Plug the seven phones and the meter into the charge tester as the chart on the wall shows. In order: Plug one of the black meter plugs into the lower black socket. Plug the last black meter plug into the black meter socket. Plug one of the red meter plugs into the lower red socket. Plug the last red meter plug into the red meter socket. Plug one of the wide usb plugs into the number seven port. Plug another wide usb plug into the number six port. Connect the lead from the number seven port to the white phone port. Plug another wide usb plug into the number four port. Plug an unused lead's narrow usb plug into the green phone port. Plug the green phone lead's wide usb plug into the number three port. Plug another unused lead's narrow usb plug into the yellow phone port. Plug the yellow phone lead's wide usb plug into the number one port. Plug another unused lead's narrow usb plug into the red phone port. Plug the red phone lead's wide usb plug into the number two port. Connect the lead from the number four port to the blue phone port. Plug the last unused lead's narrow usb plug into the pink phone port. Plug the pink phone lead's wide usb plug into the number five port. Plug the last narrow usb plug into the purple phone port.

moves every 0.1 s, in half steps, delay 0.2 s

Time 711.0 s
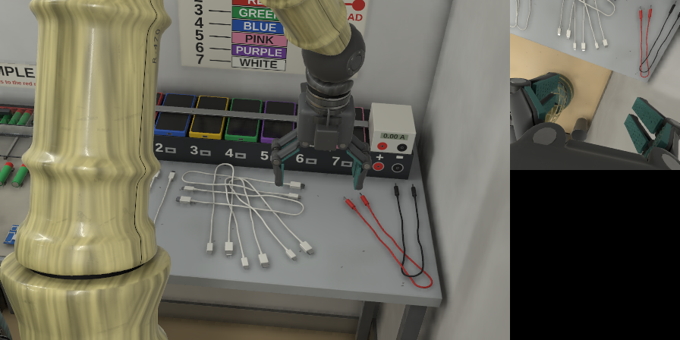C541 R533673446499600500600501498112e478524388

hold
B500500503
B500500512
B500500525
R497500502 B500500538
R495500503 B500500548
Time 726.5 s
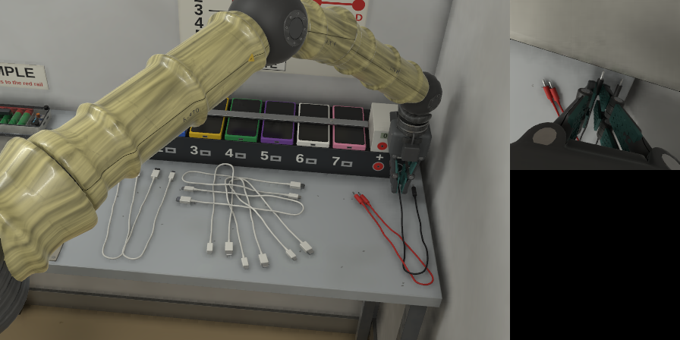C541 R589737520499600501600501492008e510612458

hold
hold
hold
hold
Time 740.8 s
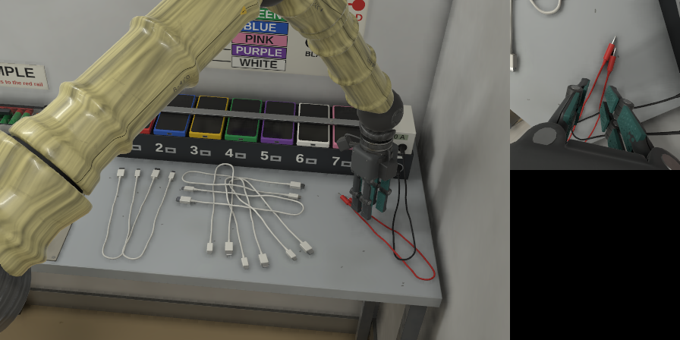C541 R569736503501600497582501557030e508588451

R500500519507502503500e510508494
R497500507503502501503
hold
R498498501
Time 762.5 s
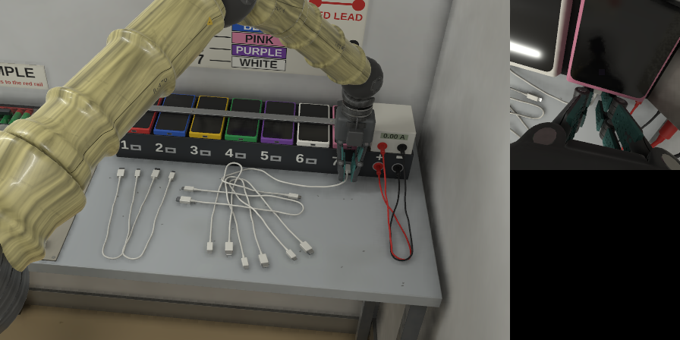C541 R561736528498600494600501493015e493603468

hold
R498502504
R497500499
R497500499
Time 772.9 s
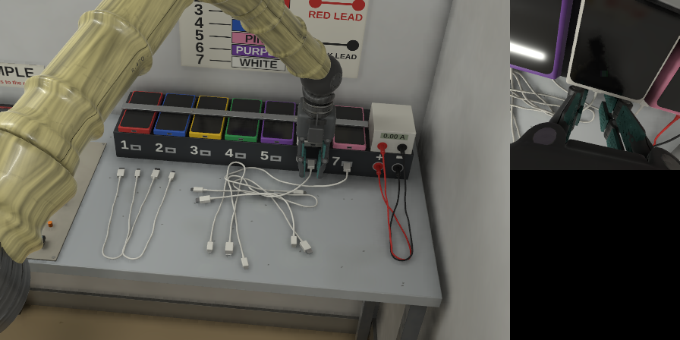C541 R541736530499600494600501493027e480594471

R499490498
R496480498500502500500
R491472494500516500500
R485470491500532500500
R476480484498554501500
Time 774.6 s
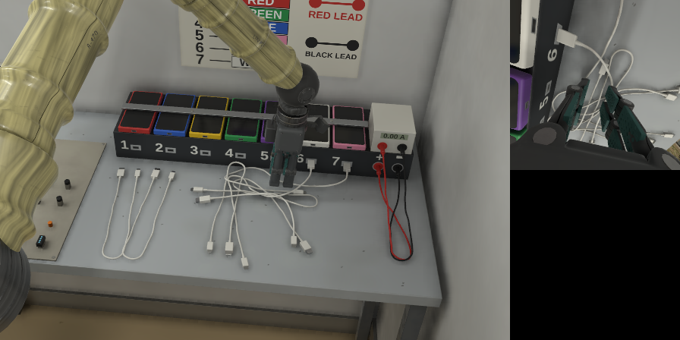C541 R523735520491600500495500400030e457590478

hold
R501506502501502502490
R501512502502504503485
R504518502
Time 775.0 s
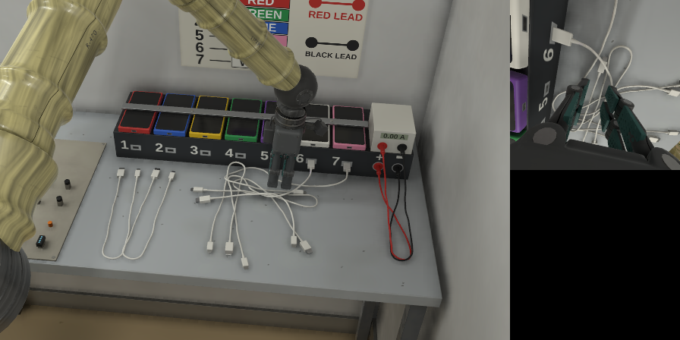C541 R523736520491600500494500400030e457590478

R507522500499502503500
R513516499
R519506500
R521502499
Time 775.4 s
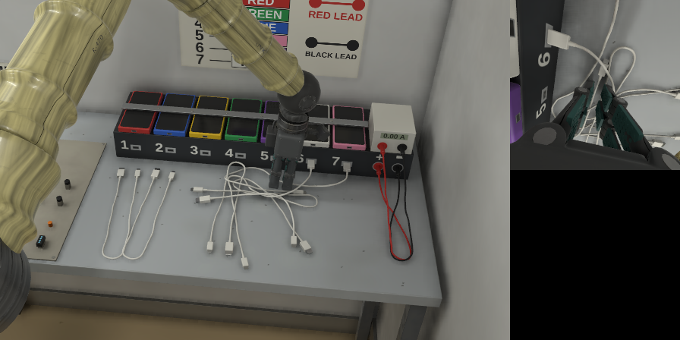C541 R524740520489599501492500400015e461593478

R517504497
R513508499
R509512499
R504512500
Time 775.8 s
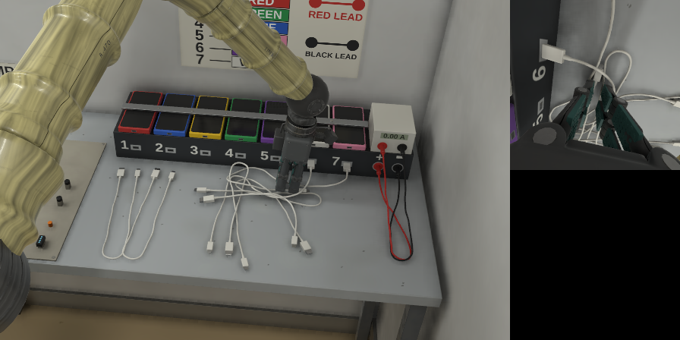C541 R528741520489599501492500400015e464595478

R502508499
R503508498
hold
R502508496500500500485
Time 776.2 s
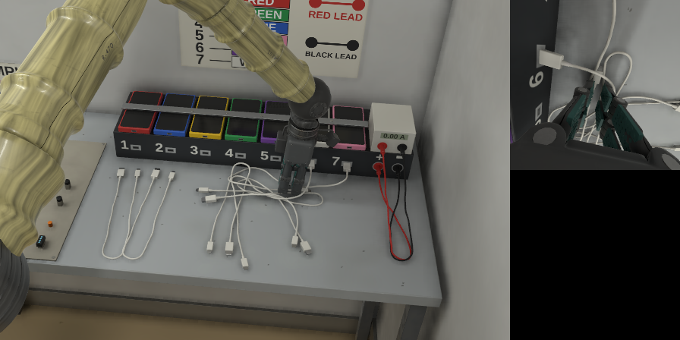C541 R529742520489599501492500400015e465596478

hold
hold
hold
hold
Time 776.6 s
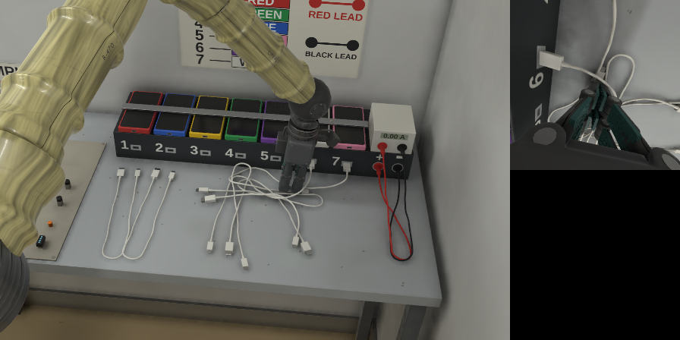C541 R529742520490599502492501400000e465596478

hold
R498506501
hold
hold
R497502499499500498510
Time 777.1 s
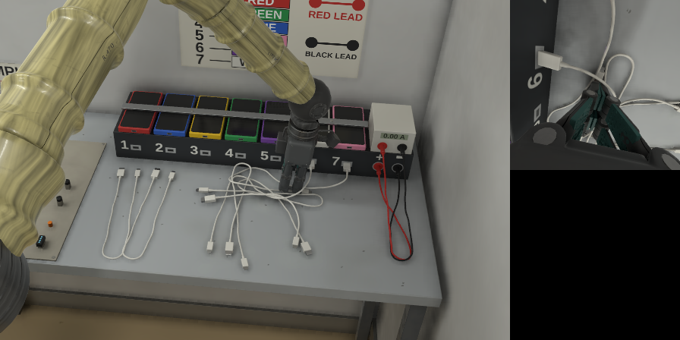C541 R529742520490599501492500400000e465596478

R496500498498500494507
R496504498499500491500
R497508499498500489513
hold
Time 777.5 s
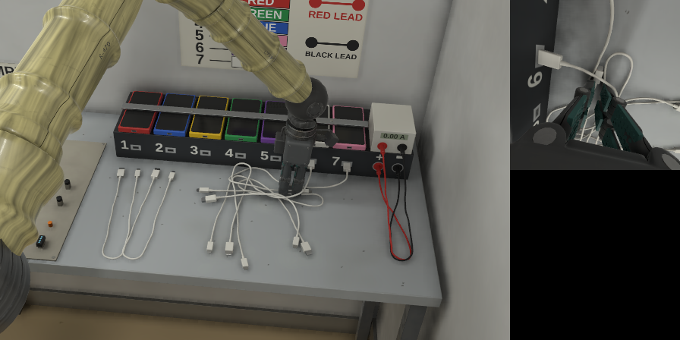C541 R529742520494600501492500400012e461595479

hold
hold
R499502498500500500514
hold
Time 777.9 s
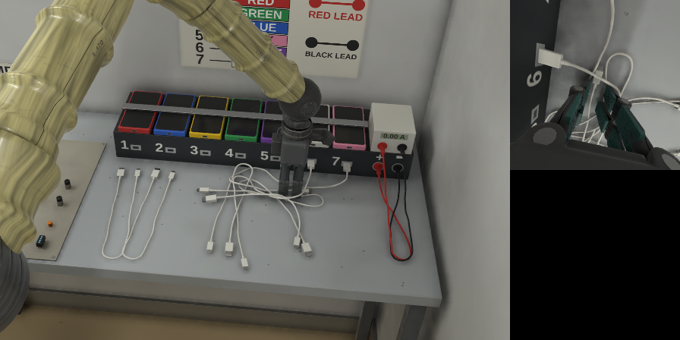C541 R529743520497600500492500400024e459596480

hold
hold
R500502496500502500514
hold
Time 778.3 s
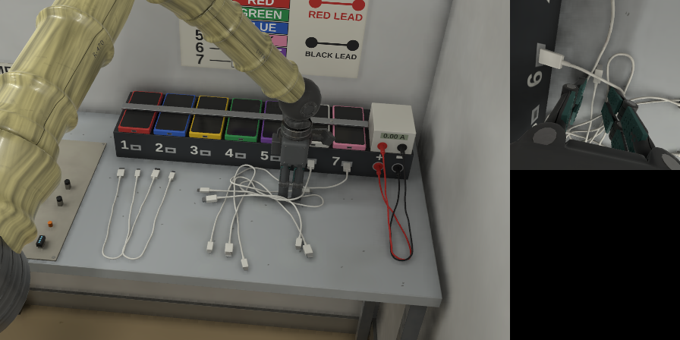C541 R529743520497600500492500400039e459596480

R498502497
R498502497
R498500497
R498494497499500503500e496498500
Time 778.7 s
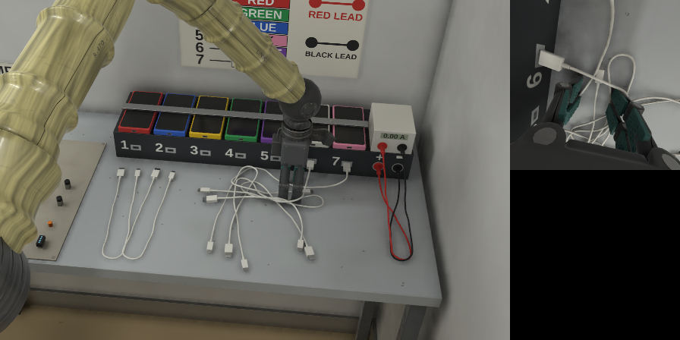C541 R529743520498600500492500400052e459596480

R498486497499500503480
R498484497500500504500
R497484499
R498490501
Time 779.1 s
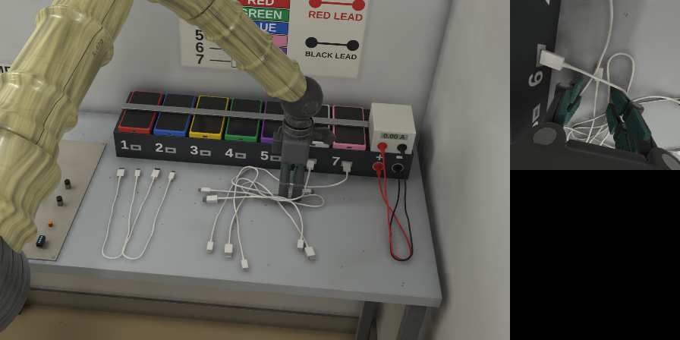C541 R529741519495600500492500400036e459595479

R498496501
hold
hold
hold
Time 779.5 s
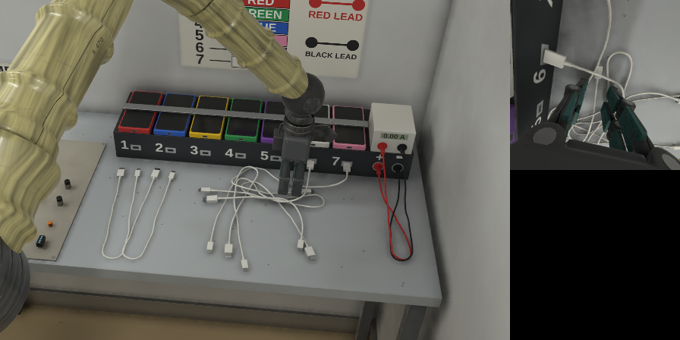C541 R529740519495600500492500400034e459594479

hold
R490500499500492512490
R479502497502486525479
R478506495501482528500
R480512494500482526500
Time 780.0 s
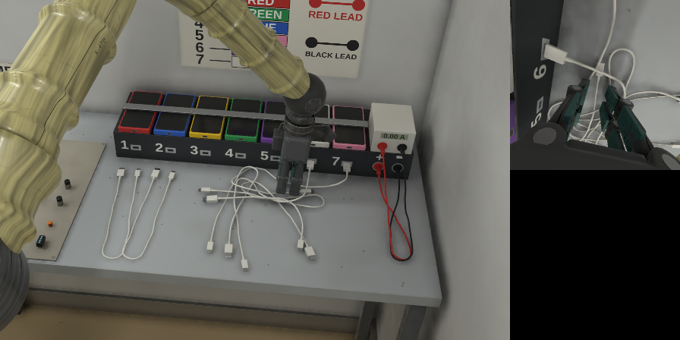C541 R526740519486599500497500400013e464594477

R485514498499488517500
R493512500500496507500
R498506501
R502502496501502502494
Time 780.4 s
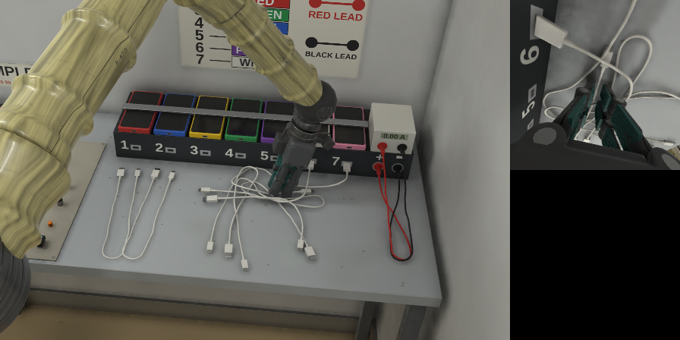C541 R523743519474597498506500400012e472596476

R502502496500500500494
R502502499500500500492
hold
hold
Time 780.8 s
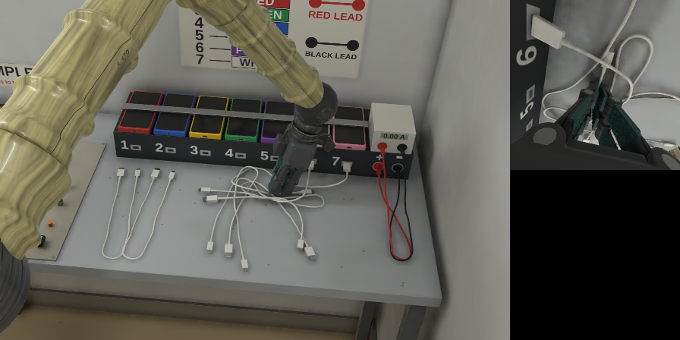C541 R524743519474597499506500400002e472596475

R498500501
hold
hold
hold
hold
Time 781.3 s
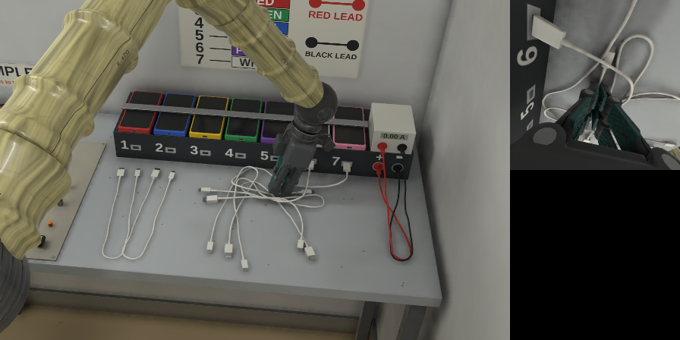C541 R524743519474597499506500400002e472596475

R493500500
R487500501
R476500503500506500500
R465500505500510500500
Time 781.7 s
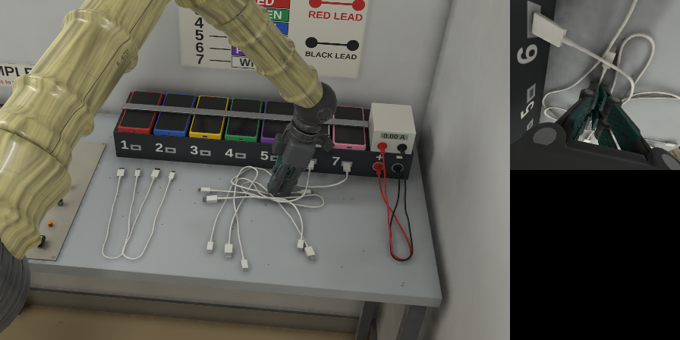C541 R522743519474597499506500400002e471596476

R458500505499514498500e465490508
R457498506500514500500e465490508
R465498505501512502500e479492504
R479500504500508500500e489494502
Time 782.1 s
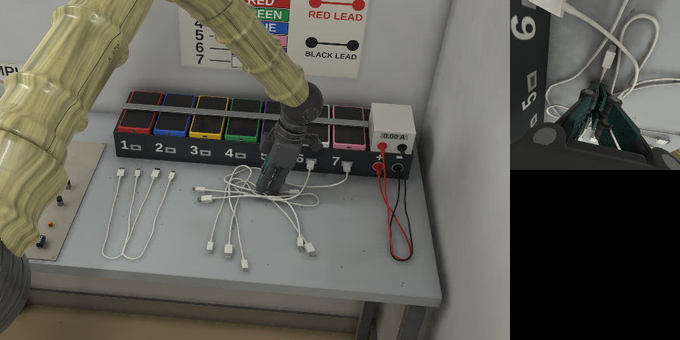C541 R514743520474597501496500400002e465593477

R490502504500504500500e496498500
R497500502500502500512
R498498501
R500496500500500500513
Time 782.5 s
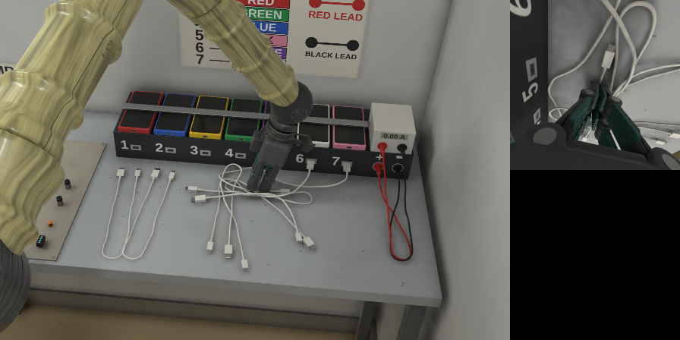C541 R511743521474597502492500400004e464593477

R502490499
R503484498500500500508
R515480498500500493500
R527480497499500484506
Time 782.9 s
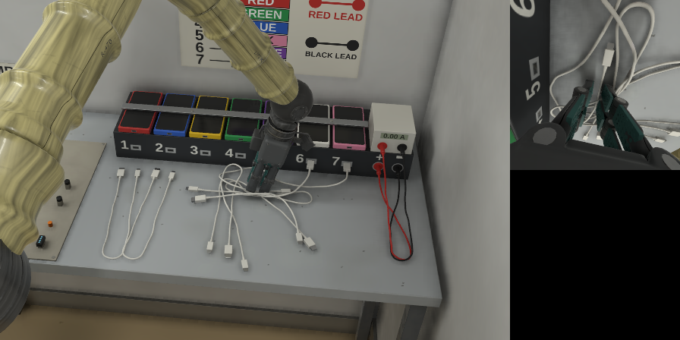C541 R512741521475597502492500400024e463591477

R529486498499500484500
R525492498499500487500
R515496498499500491500
R503498501
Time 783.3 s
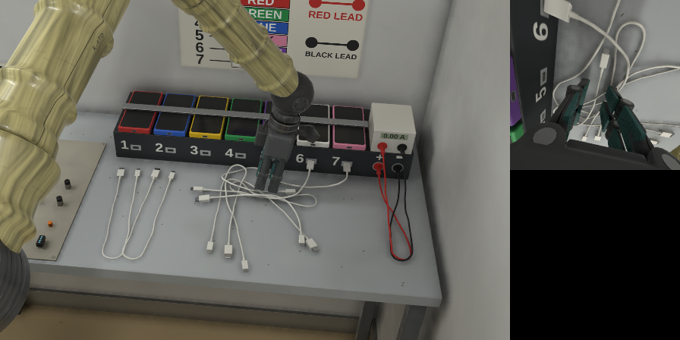C541 R518738520485599502492500400030e459589477

hold
hold
R496510500499488510485
R494522502499478517486
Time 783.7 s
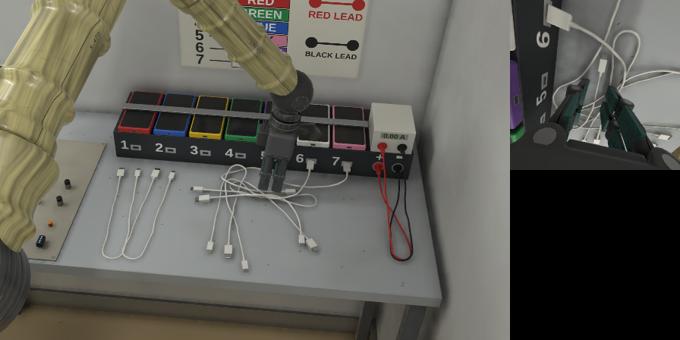C541 R518738520486599502492500400030e458589477

R501526502499484513500
R506522498
R511510495502500499500
R518502495502500496500e504508502
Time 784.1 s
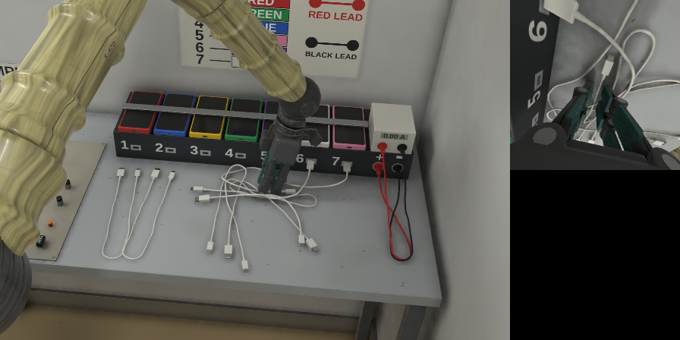C541 R518743520478598499503499400016e465594477

R524502497500500496500e499508503
R525504498500500496500e504510502
R522502501500500496503
R518502498500500496503
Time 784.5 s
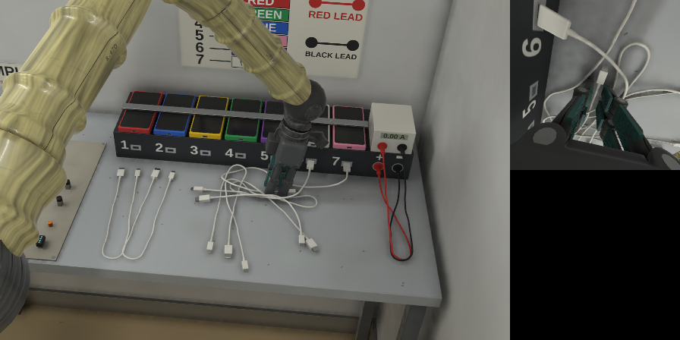C541 R523743520481598499503500400016e467595477

R512502500501500497503
R504502500500500500503
R500502500500500500503
hold
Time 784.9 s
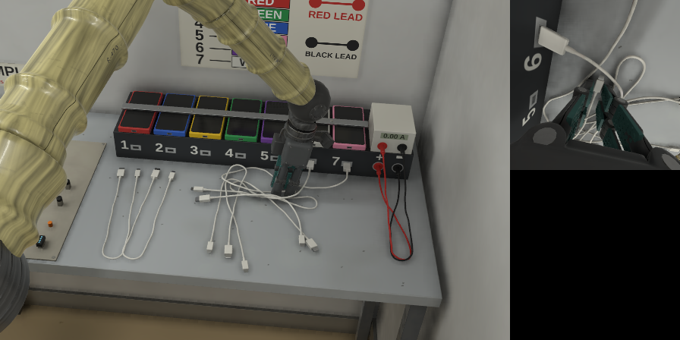C541 R525743520482598499503500400017e467596477

hold
R498502501500500500491
R498502501500500500491
R498500501500500500488
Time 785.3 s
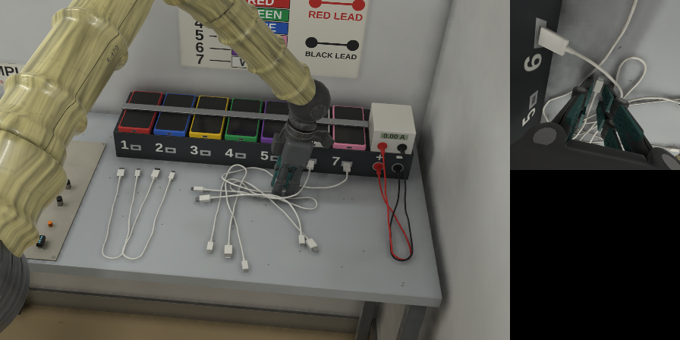C541 R525743519483599499503500400012e467596477

hold
hold
hold
hold
hold
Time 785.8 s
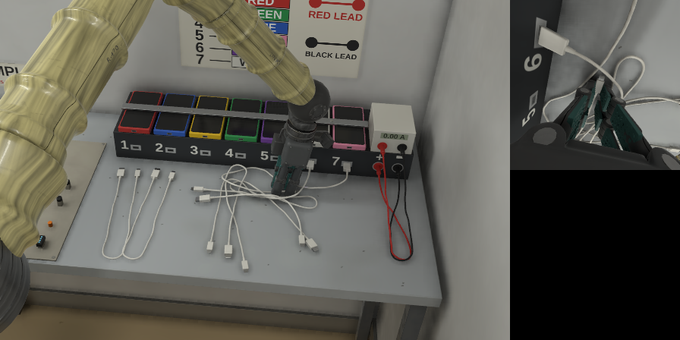C541 R525743520483599499503500400011e467596477

R500492500
R500482500
R502464499500494500500
R503452498500484500500
R511450495500466500500
R520456494498446501500
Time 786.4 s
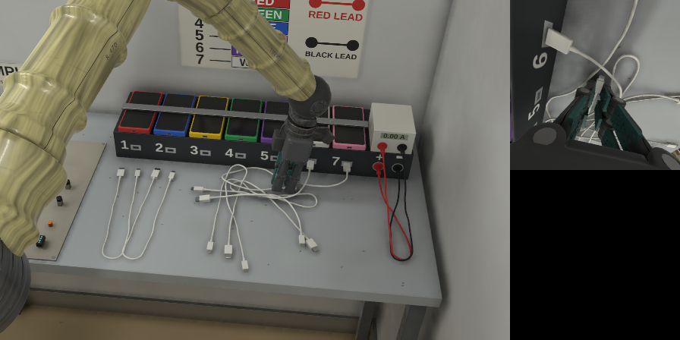C541 R525738520483599499507500400011e466591476

R526464493498430501500e517486489
R527472495498420501500e517490489
R527476495500414500500e519490488
R529476494500414500500e519488488
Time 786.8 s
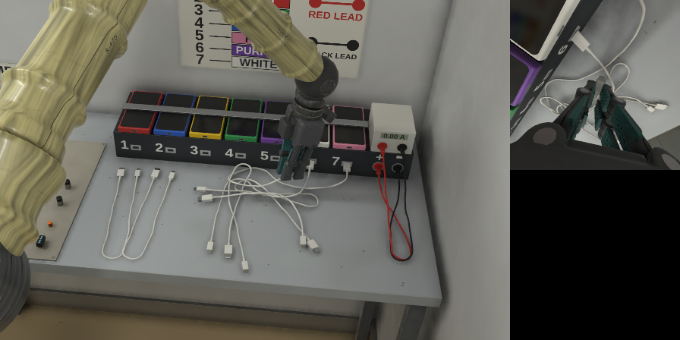C541 R530729518484598492548500412011e470587473

R529476494500416500500
R528478496498420501500
R525482506498432501500
R520486516500448500500
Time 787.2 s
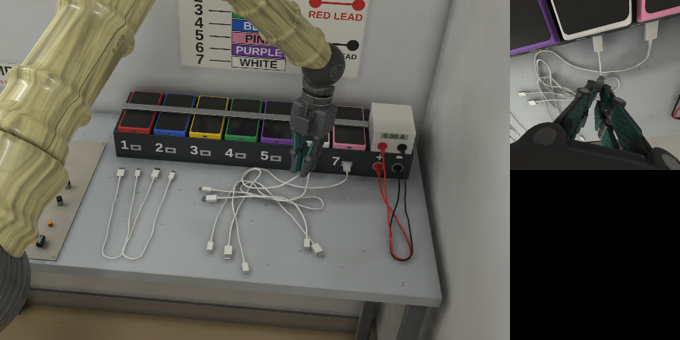C541 R536724517492598485591501459011e474584470

R512494530500470500500
R506500539499486498500
R505506537
R502506529
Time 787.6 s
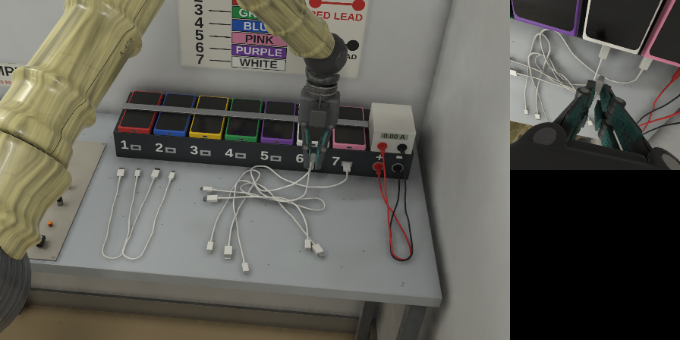C541 R540722522497598482600502491011e476586470

R501506516
R499502510
hold
hold
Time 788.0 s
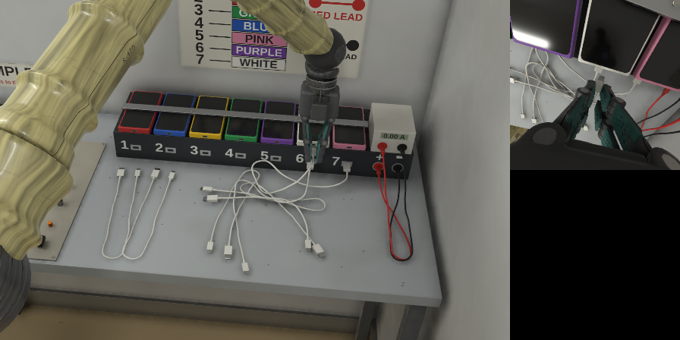C541 R541723527498598482600501492011e477590471

hold
hold
R498500504503498501500
R496500509
R499500513503498501500
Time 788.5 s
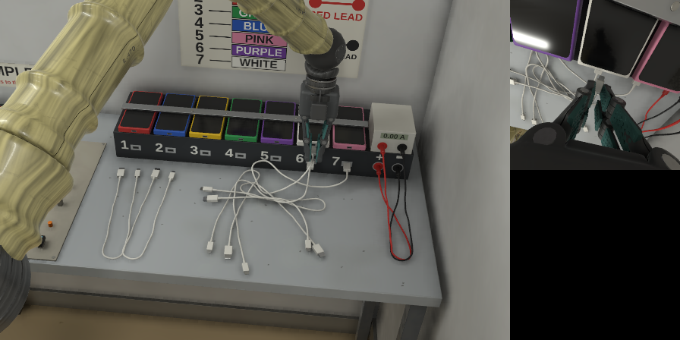C541 R541723528498598482600501492011e477590471

R500500512e496508505
R500498512
R499498513
R501498516
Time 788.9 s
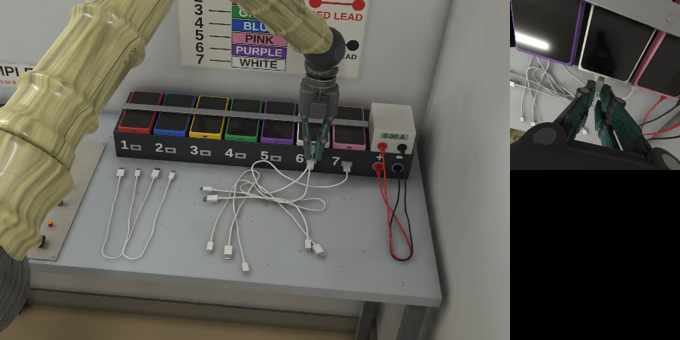C541 R541724530497599484600502493011e476591472

R502498518
hold
hold
R498498501
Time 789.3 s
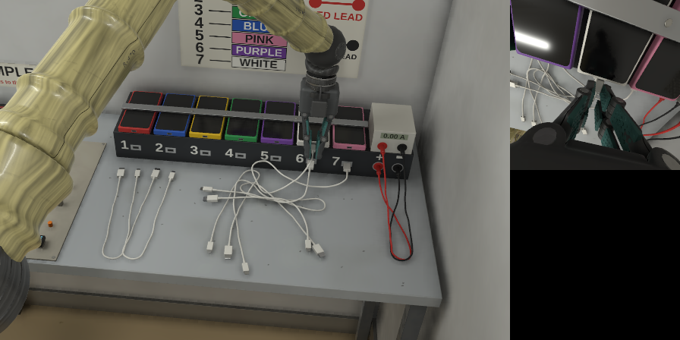C541 R541724531497598483600502493011e477593472

R498498497
R498498497
hold
R498498497
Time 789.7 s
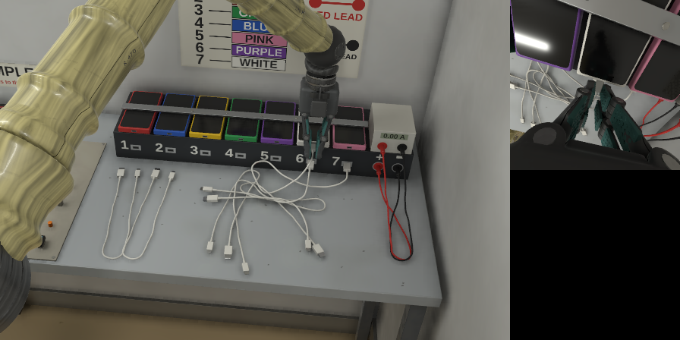C541 R541724531498599484600501493011e476591472

R500498496
R500498496498500501512
R499498498
hold
R500492500
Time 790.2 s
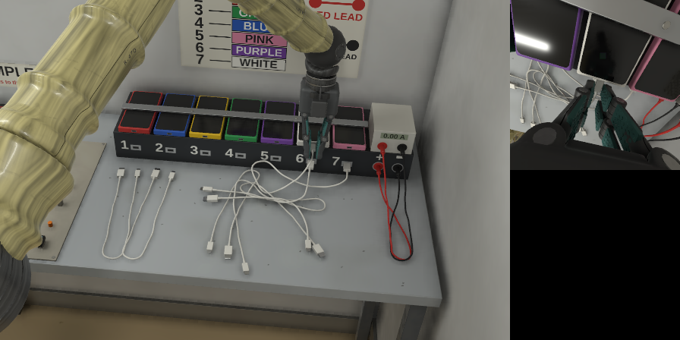C541 R541723531497599484600502493023e477592472

R498484497500502500500
R491476489502514499500
R481474481502528499500
R471482469502550499500
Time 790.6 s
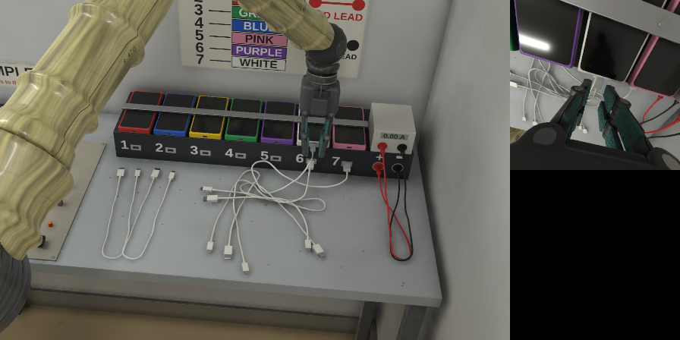C541 R540721530497599484599502489023e476589471

R463494457502568499503
R460504452502580499500e464468499
R456510449502586499500e459474502
R455514451502586496500
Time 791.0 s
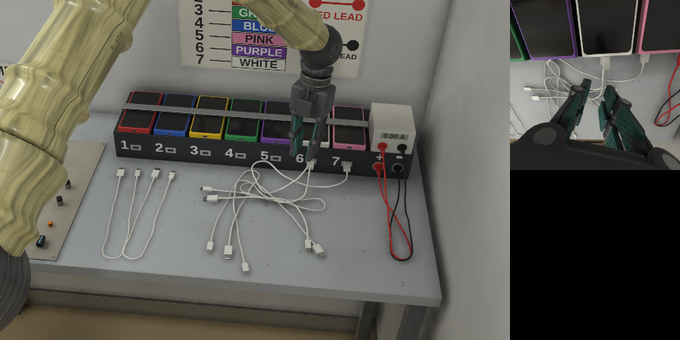C541 R533719521491599489583501444026e469581470

R454516449502586496500
R456516449501586497500
R458518448501588497500e457484503
R456520449501588497500e452490507
